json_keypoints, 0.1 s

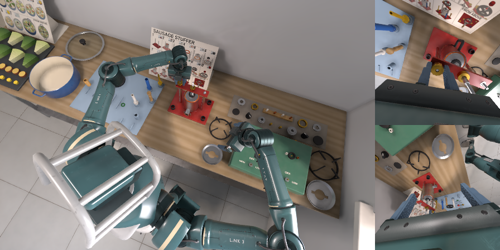R 441 -185 326, 10 41 -91, -100 2 -10, 110. L 574 187 235, 0 0 -100, 44 -90 0, 29. Base. Camera 136 -178 1081, 29 20 -93, 61 -80 2
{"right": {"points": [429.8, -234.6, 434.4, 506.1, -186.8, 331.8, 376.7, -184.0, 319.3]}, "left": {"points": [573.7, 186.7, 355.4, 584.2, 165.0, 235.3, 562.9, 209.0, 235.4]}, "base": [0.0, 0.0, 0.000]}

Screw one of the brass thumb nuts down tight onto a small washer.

{"right": {"points": [429.5, -234.5, 434.5, 505.8, -186.8, 331.9, 376.4, -183.9, 319.4]}, "left": {"points": [573.0, 186.4, 354.9, 571.5, 175.1, 235.0, 573.1, 195.4, 234.8]}, "base": [0.0, 0.1, 0.000]}
